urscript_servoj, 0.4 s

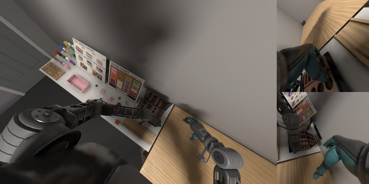R joints -17 43 -1 132 53 -68 -17, 379 -233 264, 0 1 -100, 70 71 1, 96, tips 15 -12 123, 21 106 124, 4 106 125, -13 107 122. L joints 16 18 -68 83 34 -36 -39, 339 -63 7, 22 1 -98, -2 100 1, 23, tips 17 -20 107, 17 -73 107, 6 -45 63, -10 -43 56. Torso joints 718. Base. Head 35 69. Camera 206 32 896, 30 21 -93, 57 -82 0
servoj([-0.2881, 0.7438, -0.0229, 2.2989, 0.9182, -1.1926, -0.3025]) # right
rq_move(0) # right
set_thumb([0.015, -0.012, 0.123]) # right
set_index([0.021, 0.106, 0.124]) # right
set_middle([0.004, 0.106, 0.125]) # right
set_ring([-0.013, 0.107, 0.122]) # right
servoj([0.2813, 0.3133, -1.1945, 1.4438, 0.5990, -0.6298, -0.6853]) # left
rq_move(193) # left
set_thumb([0.017, -0.020, 0.107]) # left
set_index([0.017, -0.073, 0.107]) # left
set_middle([0.006, -0.045, 0.063]) # left
set_ring([-0.010, -0.043, 0.056]) # left
set_torso([0.718])
set_base([0.000, 0.000, 0.0000])
set_head([0.6098, 1.2010])

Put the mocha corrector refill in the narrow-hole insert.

servoj([-0.2896, 0.7438, -0.0225, 2.3000, 0.9177, -1.1927, -0.3020]) # right
servoj([0.3356, 0.3018, -1.2108, 1.3887, 0.7986, -0.6728, -0.7476]) # left
rq_move(199) # left
set_thumb([0.017, -0.021, 0.107]) # left
set_ring([-0.010, -0.043, 0.055]) # left
set_base([0.000, 0.000, 0.0002])
